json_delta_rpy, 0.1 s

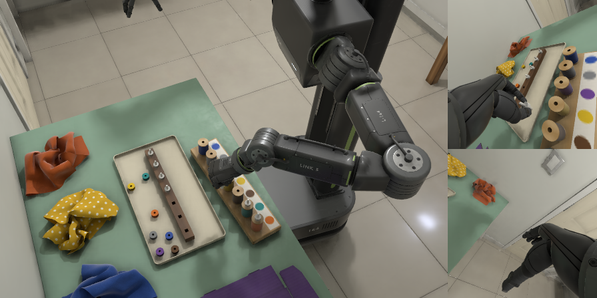R 493 -281 248, 0 0 -100, 100 0 0, 81, tips 13 -10 103, 18 89 104, 3 90 105, -11 90 102, -24 88 86. L 419 315 118, 1 0 -100, -92 39 -1, 3, tips 12 -28 104, 13 -51 105, 6 -37 53, -8 -34 48, -18 -33 43. Base. Camera 594 910 1065, -18 -58 -79, -96 29 0

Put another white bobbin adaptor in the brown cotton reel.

{"left": {"position": {"x": -8.1, "y": 1.7, "z": -2.3}, "rotation": {"roll": -0.2, "pitch": 0.0, "yaw": -1.8}, "grip": 0.00}}
